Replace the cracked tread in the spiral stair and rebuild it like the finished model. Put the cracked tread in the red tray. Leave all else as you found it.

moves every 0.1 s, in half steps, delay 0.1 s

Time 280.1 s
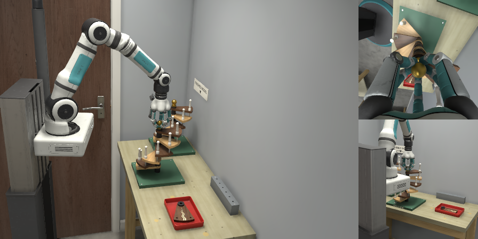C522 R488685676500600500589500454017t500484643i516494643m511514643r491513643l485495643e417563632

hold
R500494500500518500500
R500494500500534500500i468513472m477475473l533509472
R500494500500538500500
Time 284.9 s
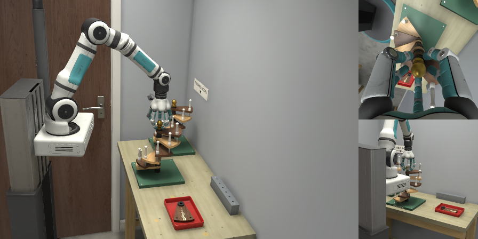C522 R488684677500600500600500501044t500469646i529491646m518524646r483524646l471490647e417563632

R499498497500392500500
R499498497498392499500
R497498497498392499500
R496498498500392500500
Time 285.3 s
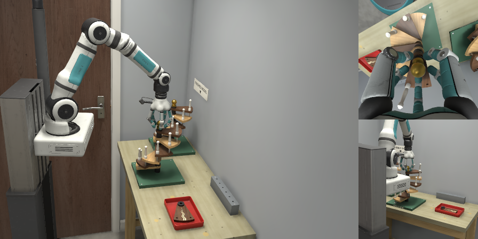C522 R488684676500600500575500566044t500469646i529491646m518524646r483524646l471490647e417563632

R497498497500392500500l502501500
R499498497500392500500t500504501i497501501m498498501r502497501l505502500
R499498497500392500500i496501501m498497501l505502500
R499498497500392500500t500505500i495501500m497496500r502496500l505502500
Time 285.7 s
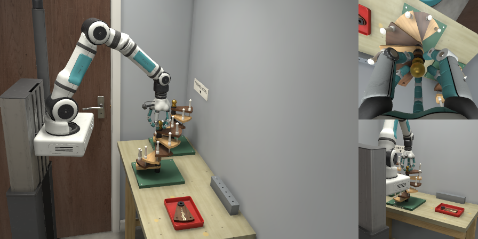C522 R488684676500600500505500600040t500472647i527491647m517523647r484523647l475492647e417563632

R497498497500392500500t500502499i497501499m499498499r501498499l502501499
R496498498500392500500t500511495i485505493m491488493r509488493l515505493
R498498499500392500500t500501500i499501500m499499500r501499500l502500500
R499498497500392500500t500507498i490503496m494492496r506492496l510503496
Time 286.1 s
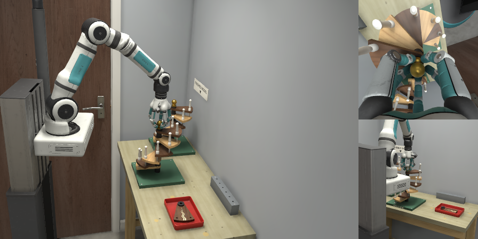C522 R488684676500600500432500573023t500479644i519494644m511516644r489516644l482493645e417563632

R497496497501392498500t500510495i486504492m492489493r508489493l515506491
R497496497501392498500t500497501i503498502m502503502r498503502l495499501
R496496498500392500500t500494503i506497504m505505504r497506504l492499503
R498494499500404500500t500503499i494499498m499495498r504497498l506505497
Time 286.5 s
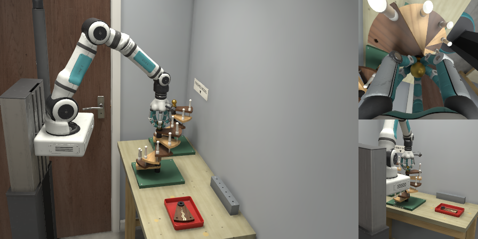C522 R488684676500600500400500503026t500478646i520494646m512517645r487517645l480493646e417563632

R499498497500432500500t500517491i478507486m487482487r514482487l523509486
R499498497500462500500t500527483i466511473m479471474r521471474l536512473
Rt500521487i469509477m483476479r517477479l530510477
R496494498501500498500t500518489i472506480m486477482r516480482l527509480
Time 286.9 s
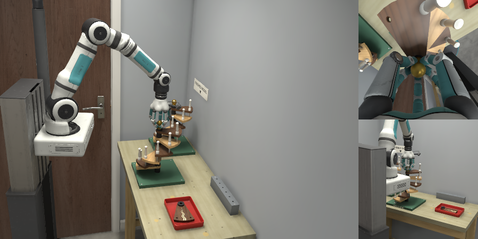C522 R488685676500600500405500470016t500483644i517497644m508514643r490512643l485495644e417563632

R496494498501508498500t500520486i469507476m485475478r518477478l530511476
R499494497500526500500t500523483i466508472m483472474r520475474l533512471
R499494497502562501500
R499494497502574501500t500520486i469508476m484475478r517477478l530510476
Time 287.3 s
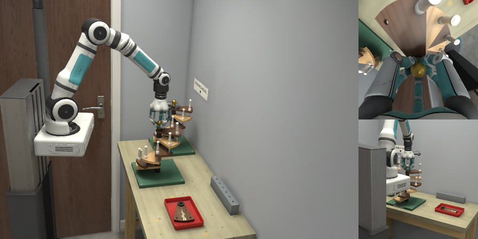C522 R488685677500600500400500492016t500483644i517494644m511512643r493513643l484497644e417563632

R497494497500548500500t500523484i466511472m480474474r517473475l534508472
Ri467513472m477475473r514472475l534505472
Ri468515472m476476473r513472476l535503472
Rl535502472
